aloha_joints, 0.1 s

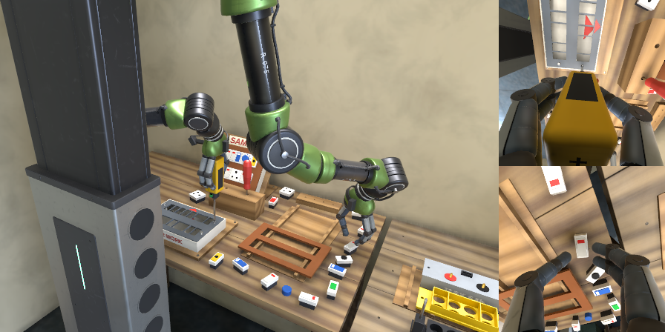R joints 42 5 72 37 -94 65, 400 -422 62, 0 0 -100, -34 -94 0, 31, tips 0 -24 145, 12 23 146, -12 23 146. L joints -67 -16 116 -36 -83 -114, 256 -33 193, -2 0 -100, 100 0 -2, 35, tips 0 25 144, 12 -27 146, -12 -27 146. Torso joints 825. Base. Camera -527 -574 676, 80 44 -41, 49 -87 3
[-1.165, -0.284, 2.026, -0.623, -1.456, -1.996, 0.28, 0.000, 0.025, 0.144, 0.012, -0.027, 0.146, -0.012, -0.027, 0.146, 0.734, 0.095, 1.254, 0.639, -1.639, 1.136, 0.24, 0.000, -0.024, 0.145, 0.012, 0.023, 0.146, -0.012, 0.023, 0.146, 0.825, 0.000, 0.000, 0.000]

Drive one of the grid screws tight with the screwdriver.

[-1.165, -0.286, 2.012, -0.625, -1.446, -1.991, 0.16, 0.000, -0.009, 0.127, 0.012, 0.005, 0.133, -0.012, 0.004, 0.133, 0.734, 0.095, 1.256, 0.639, -1.641, 1.138, 0.25, 0.000, -0.025, 0.145, 0.012, 0.023, 0.146, -0.012, 0.023, 0.146, 0.825, 0.000, 0.000, 0.000]
